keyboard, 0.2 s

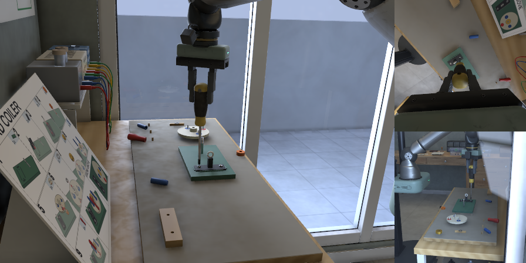R 17 215 869, 0 100 0, -95 0 30, 31. Base. Camera 429, 1 32 95, 100 -3 0

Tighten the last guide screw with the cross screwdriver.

> d1 f1 q24 x9
